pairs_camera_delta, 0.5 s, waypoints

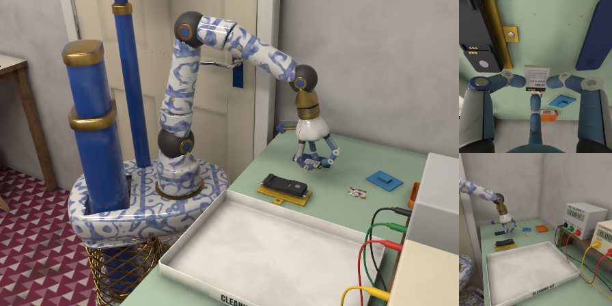R 248 34 1164, 23 89 38, 84 -38 39, 32, tips 0 -26 133, 22 15 133, -17 10 130. Base. Camera 698, -1 -85 -52

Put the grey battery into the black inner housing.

position x=-88 y=+27 z=-34 rotation rx=-1.9 ry=-0.5 rz=-2.9 grip=-14 thumb thumb_x=+0 thumb_y=+5 thumb_z=-2 index index_x=-4 index_y=-7 index_z=-4 middle middle_x=+0 middle_y=+0 middle_z=+0 | base forward=+0 left=+0 turn_left=+0.0
